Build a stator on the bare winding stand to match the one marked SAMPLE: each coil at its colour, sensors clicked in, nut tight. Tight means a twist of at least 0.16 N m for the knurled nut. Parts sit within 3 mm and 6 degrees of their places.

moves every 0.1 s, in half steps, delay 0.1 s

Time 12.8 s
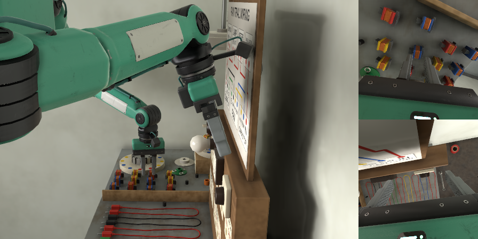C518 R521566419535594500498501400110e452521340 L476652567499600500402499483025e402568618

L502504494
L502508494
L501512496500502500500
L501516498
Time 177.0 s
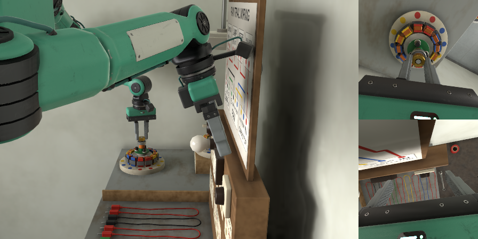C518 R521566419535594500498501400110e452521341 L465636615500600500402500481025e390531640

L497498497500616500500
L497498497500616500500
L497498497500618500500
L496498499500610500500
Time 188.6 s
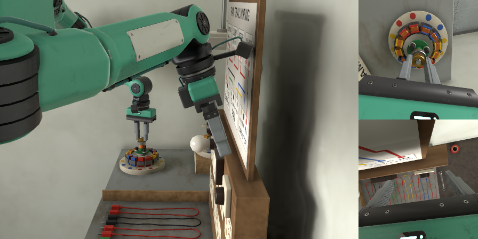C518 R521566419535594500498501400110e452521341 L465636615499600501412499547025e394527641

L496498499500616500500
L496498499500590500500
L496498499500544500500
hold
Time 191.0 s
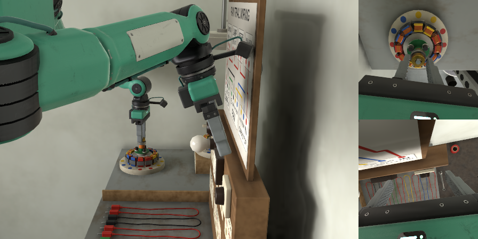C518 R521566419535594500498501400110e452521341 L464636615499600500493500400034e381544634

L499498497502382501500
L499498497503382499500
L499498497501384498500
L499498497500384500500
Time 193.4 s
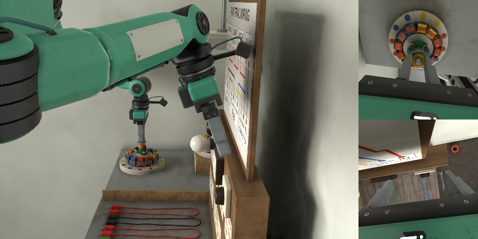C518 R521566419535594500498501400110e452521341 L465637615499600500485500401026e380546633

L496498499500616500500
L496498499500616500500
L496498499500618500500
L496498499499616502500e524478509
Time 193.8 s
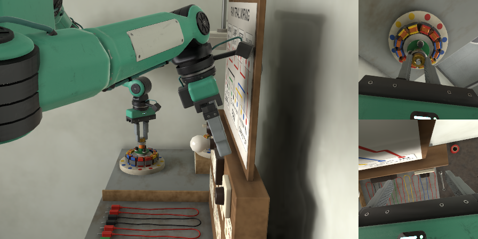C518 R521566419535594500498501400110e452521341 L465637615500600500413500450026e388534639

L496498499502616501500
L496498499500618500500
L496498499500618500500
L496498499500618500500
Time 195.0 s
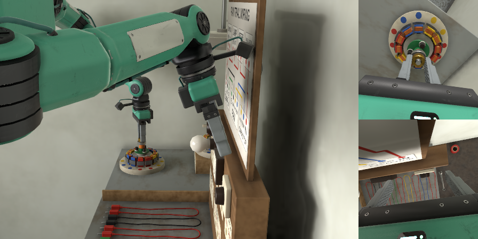C518 R521566419535594500498501400110e452521340 L466637615500600500472500596026e397524642

L496498499499562502500
hold
hold
hold
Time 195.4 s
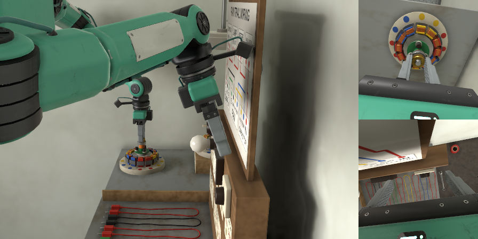C518 R521566419535594500498501400110e452521341 L465637615499600500508500600025e398523642

L498498499501502498510
L498498499501502498509
L498498499500500500500
hold
L501498498500480500500
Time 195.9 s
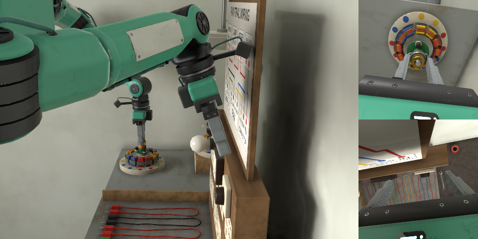C518 R521566419535594500498501400110e452521341 L465637615500600500508500600034e398523642

L501498498500442500500
L498498499500416500500e489516496
L496498500502410501500
L496498500502410501500
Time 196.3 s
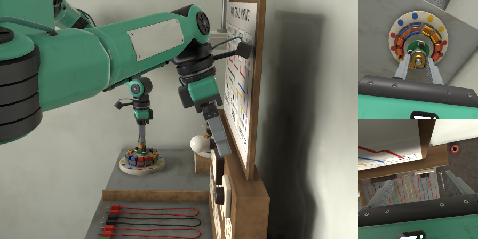C518 R521566419535594500498501400110e452521341 L466637615500600500471500596034e397524642

L498498499501408498500
L498498499501428498466
L498498499500468500500
hold
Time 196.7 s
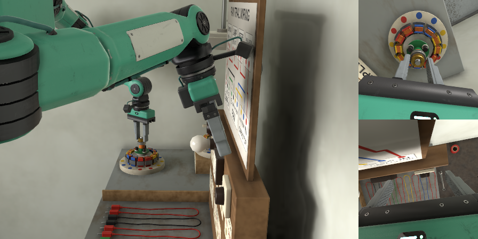C518 R521566419535594500498501400110e452521341 L465637615500600501419500559029e395526642

hold
L496496499502514501500
L496496499502540501500
L496496499500542500500
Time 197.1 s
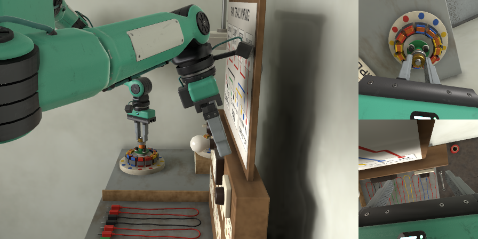C518 R521566419535594500498501400110e452521341 L465637615500600501420499560025e395526641

L496496499500524500500
hold
hold
L496496499500502500510
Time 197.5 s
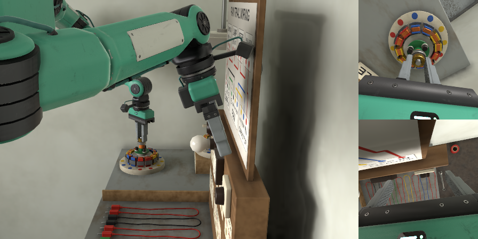C518 R521566419535594500498501400110e452521341 L466637615500600501433499574025e396525642

L496496499500502500509
L498498499
hold
L498496499
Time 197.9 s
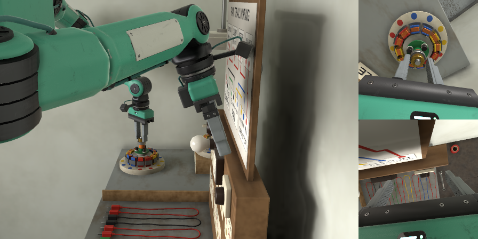C518 R521566419535594500498501400110e452521341 L465637615500600501433499575034e396525642

L498486499
L501472498500500500540
L504448501500500500540
L507428509500500500540
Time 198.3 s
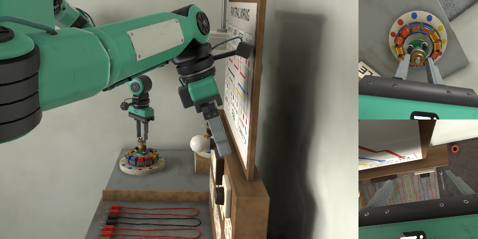C518 R521566419535594500498501400110e452521341 L466634615500600501433499575038e396522642

L514418514500500500540
L518420515500500500532
L513440511
L508464507
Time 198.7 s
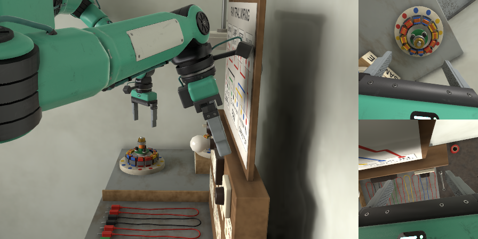C518 R521566419535594500498501400110e452521341 L469618618500600501433499575110e403502645

L503482503
hold
hold
hold
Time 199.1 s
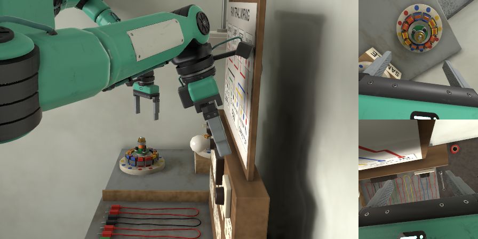C518 R521566419535594500498501400110e452521341 L470613619500600501434499575110e405496644

hold
hold
hold
hold
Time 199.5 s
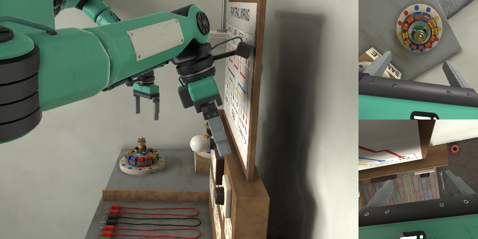C518 R521566419535594500498501400110e452521341 L470613619500600501434500575110e405496644

hold
hold
hold
hold
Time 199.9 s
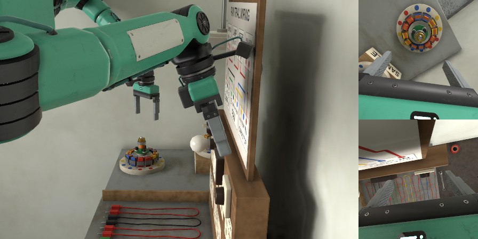C518 R521566419535594500498501400110e452521341 L470613619500600501434500575110e405496644

done
